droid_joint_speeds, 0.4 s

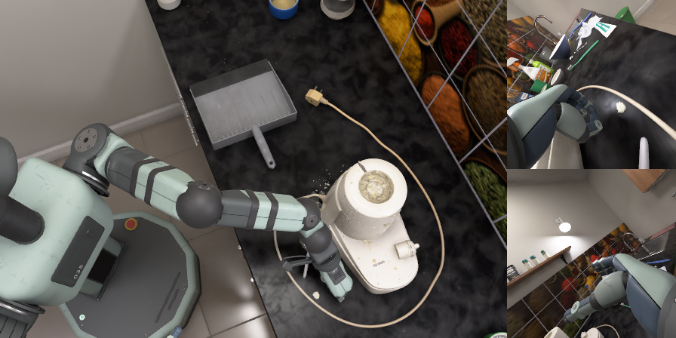R joints 148 58 48 142 -8 51 19, 462 -79 386, 44 88 17, 87 -46 17, 81, tips 13 -10 103, 18 89 104, 3 90 105, -11 90 102. L joints 114 -12 -36 66 -50 -1 2, 663 170 24, 4 -1 -100, -87 50 -4, 0, tips 14 -33 91, 16 -44 92, 5 -36 62, -8 -34 55. Torso joints 652. Camera 563 -19 1251, -15 30 -94, 92 40 -2

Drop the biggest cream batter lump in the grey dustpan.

[0.00, 0.00, 0.00, 0.00, 0.00, 0.00, 0.00, 0.00, 0.000, 0.000, 0.000, 0.000, 0.000, 0.000, 0.000, 0.000, 0.000, 0.000, 0.000, 0.000, 0.12, -0.21, 0.04, 0.37, 0.18, 0.17, 0.13, 0.79, 0.000, 0.033, 0.000, -0.002, -0.035, -0.003, 0.000, 0.000, 0.000, 0.000, 0.000, 0.000, 0.000]
